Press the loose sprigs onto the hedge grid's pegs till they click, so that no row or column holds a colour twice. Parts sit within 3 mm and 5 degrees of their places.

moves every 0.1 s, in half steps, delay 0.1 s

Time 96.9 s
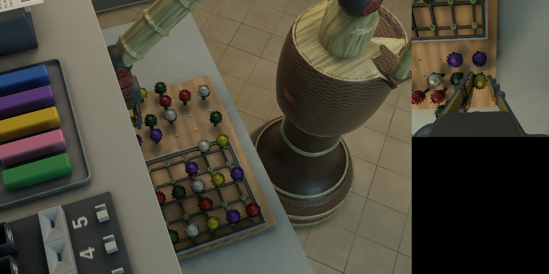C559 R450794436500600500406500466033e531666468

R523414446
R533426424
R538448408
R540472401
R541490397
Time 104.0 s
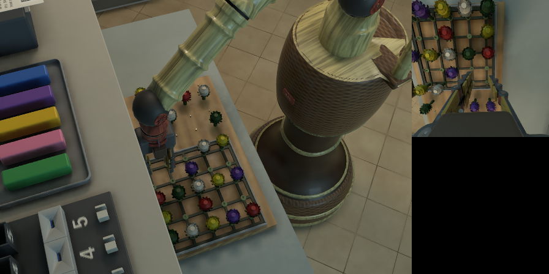C559 R474783397500600499406500466042e547660449

R485500614
R484504611
R486512602
R489522582
R495528554
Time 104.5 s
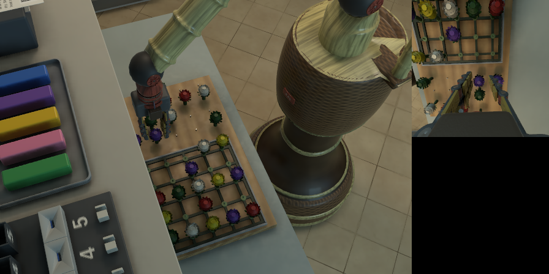C559 R470786425500600499406500466042e545654463

R498522524
R503514505
R502504500
hold
hold
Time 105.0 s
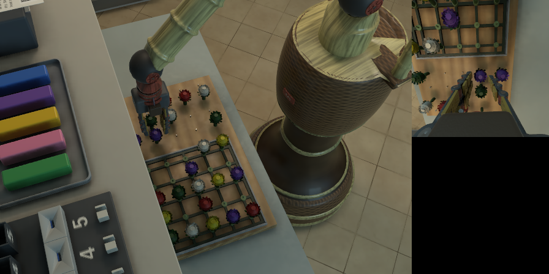C559 R469791430500600500406500466042e543655466

hold
hold
R502498500
R502498499
hold
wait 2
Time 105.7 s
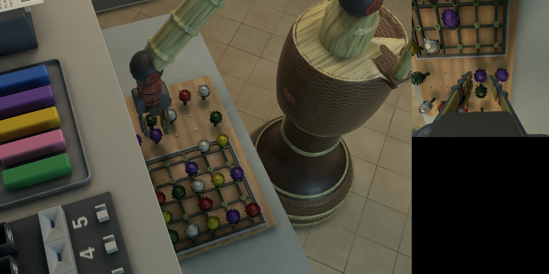C559 R469791429500600500406500466042e543656465

R501508502500500500504
R501520502
R501532502
R502534500
R502530500
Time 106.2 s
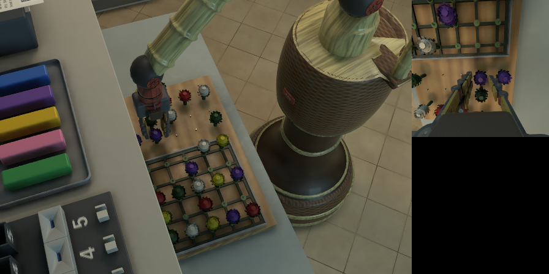C559 R469795429501600500406501466042e542658464

R501522502
R501510502
R501502502
hold
hold
R501496502500500500479
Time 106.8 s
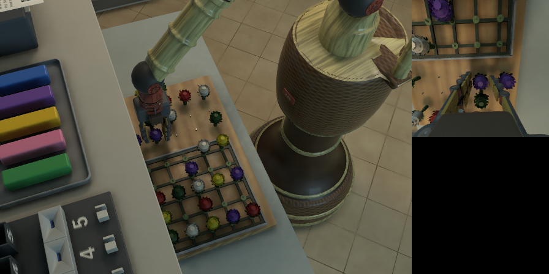C559 R469800429500600500406500466046e540661463

hold
hold
hold
hold
hold
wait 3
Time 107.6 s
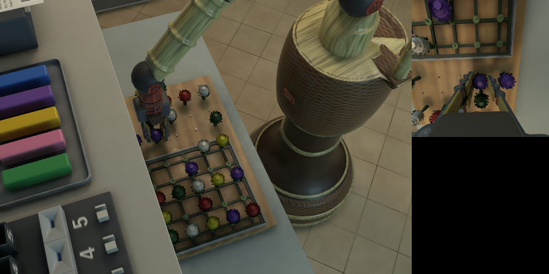C559 R469800429500600500406501466034e540661463

hold
R501490502
R501476502
R503456497
R506436491
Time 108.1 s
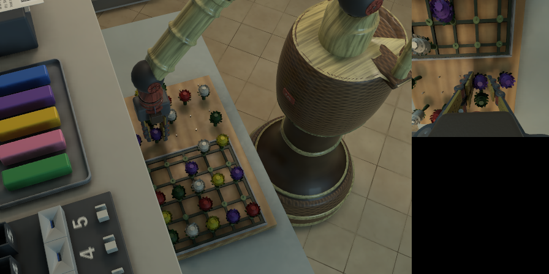C559 R469799429500600500406500466033e540660464

R512422474
R520418451
R527432430500500500500
R533450415
R535470406
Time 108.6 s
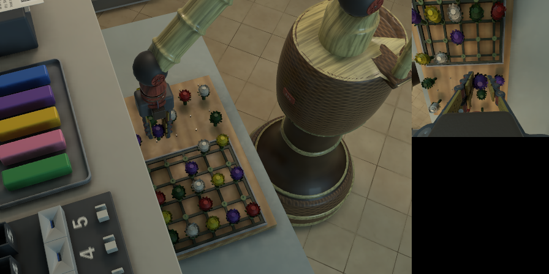C559 R472782422500600500406500466033e548651462

R538486402
R540496403
R540496403
R539496405
R539496405
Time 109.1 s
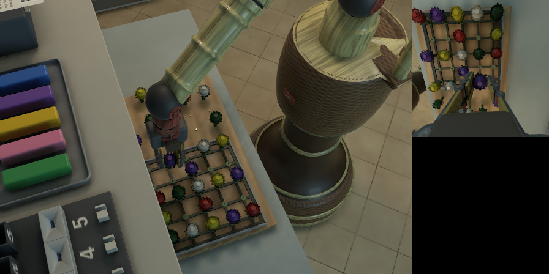C559 R482777393500600501406500466033e553654450

R536508408
R533532413
R527556437
R517564463
R507554487
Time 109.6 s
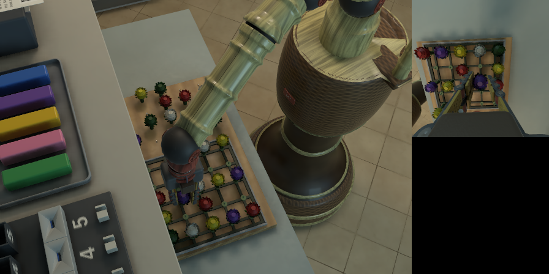C559 R491782371500600501406501466033e555663436

R502536500
R501516504
hold
hold
hold
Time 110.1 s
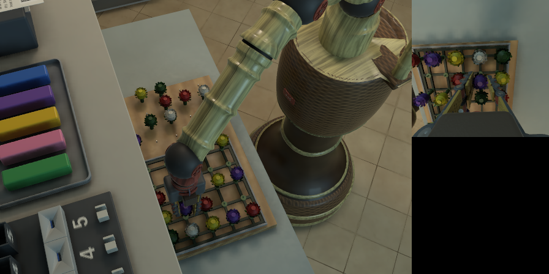C559 R492793368500600500406500466033e553668433

R501500502
R501504502
R501510504
R501510504
hold
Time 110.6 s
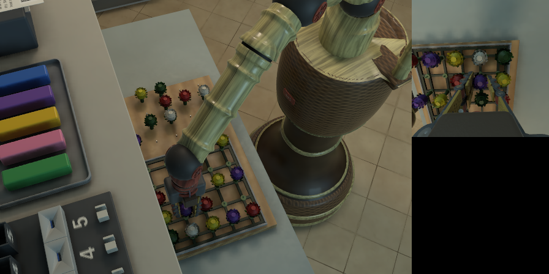C559 R492795368500600500406500466033e553669433

R501498502
hold
hold
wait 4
R501506504
R501516504
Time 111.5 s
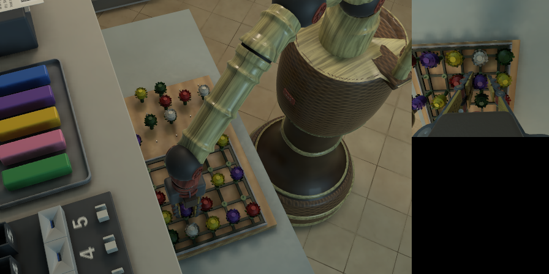C559 R492796368500600500406500466033e553669433

R501518504
hold
R501502504
R501492504
R503490505500500500500
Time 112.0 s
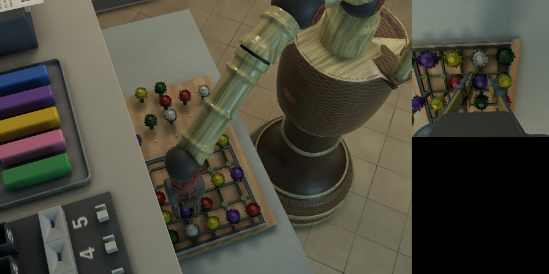C559 R492797368500600500406500466033e552671432

R503488505
hold
hold
hold
hold
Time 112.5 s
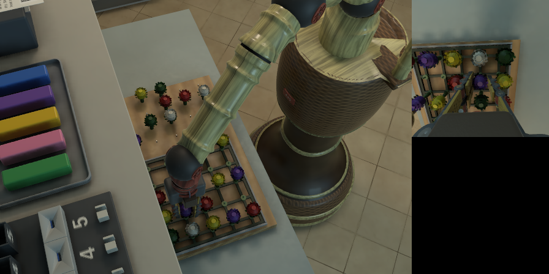C559 R492797368500600500406500466033e553669433

hold
R501496502500500500510
R501496502500500500509
hold
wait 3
R500490502
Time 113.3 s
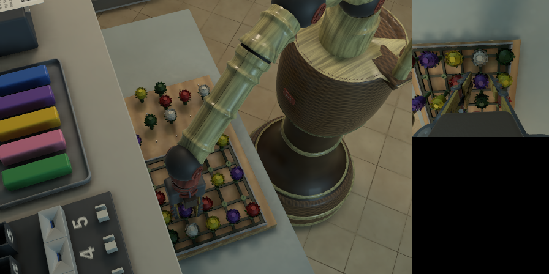C559 R492796368500600500406500466042e553670433

R499478504
R498458510
R494444523
R484446550
R473464580
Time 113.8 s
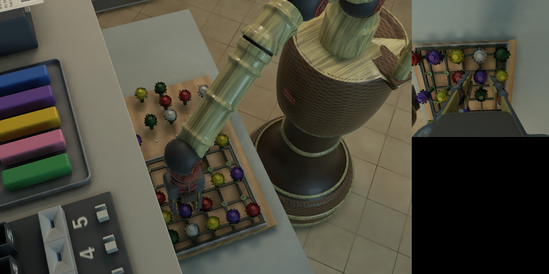C559 R492790369500600500406500466042e554665435

R464484598
R463494604
R463498602
R463496602
R465496605
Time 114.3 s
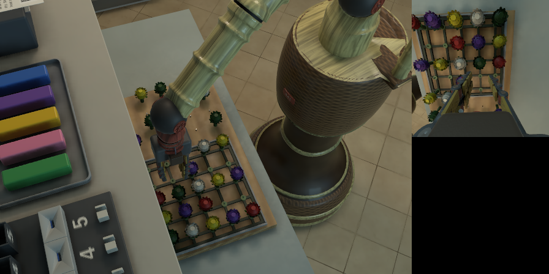C559 R483785393500600499406500466042e551657449

R465496605
R463496604
R461496604
R463498602
R463502602
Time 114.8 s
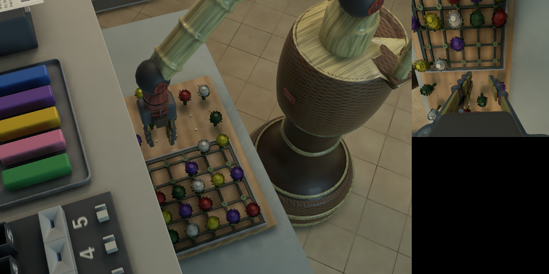C559 R473785420500600499406500466042e547653462

R467508595
R472512582
R483516555
R494518525
R499514504
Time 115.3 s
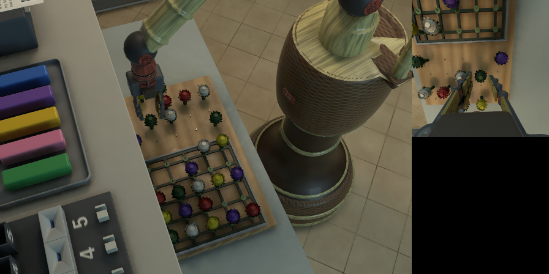C559 R465788441500600499406500466042e542654472

hold
hold
hold
hold
hold
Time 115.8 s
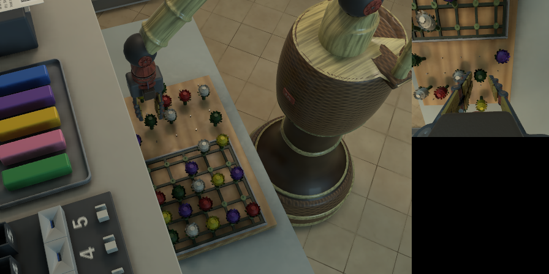C559 R464790442500600500406500466042e541655472

hold
R502498499
hold
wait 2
R503508503500500500504
R503518503
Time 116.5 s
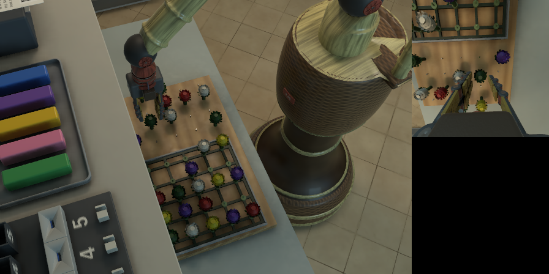C559 R465791442500600500406500466042e541655472

R501530502
R500534500
R502534500
R504524501
R501508502
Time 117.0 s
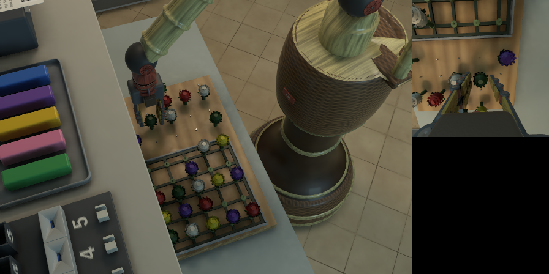C559 R465799442501600500406501466046e538660470

R501500502
hold
hold
R502496500500500500479
hold
hold
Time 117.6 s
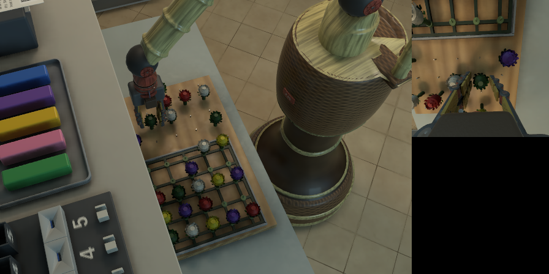C559 R465800442500600500406500466046e538660470

hold
hold
hold
hold
hold
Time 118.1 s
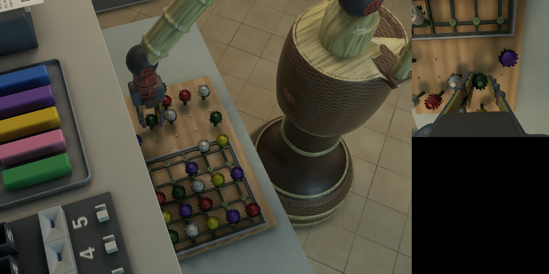C559 R465800442500600500406500466034e538660470

R502490500
R502478500
R504456499
R508434494
R521422480
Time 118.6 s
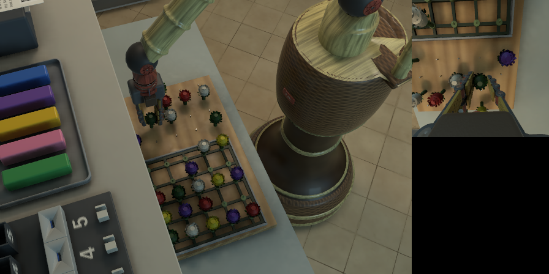C559 R465796442500600500406500466033e539658471

R536422461
R548432446
R557448433
R565470427
R568486424
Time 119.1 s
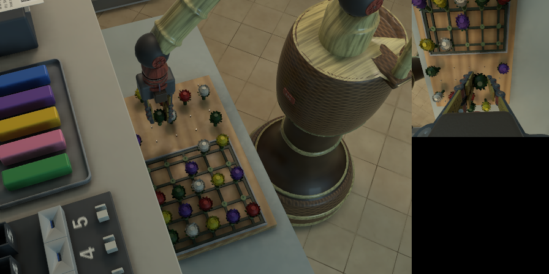C559 R473780433500600500406500466033e551647468

R568494422
R566494421
R568496424
R569498426
R569498426
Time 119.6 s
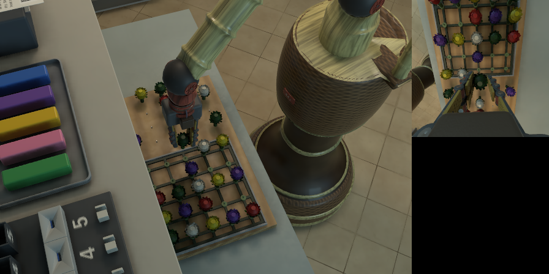C559 R492777410500600501406500466033e560645460

R567498426
R568498424
R568496424
R564510429
R559532436
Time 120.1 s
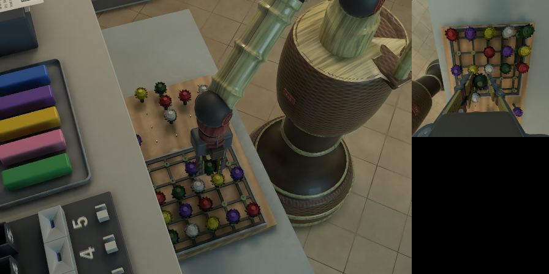C559 R510777389500600501406500466033e568645450

R545554451
R526562469
R513556489
R504536501
R501516504
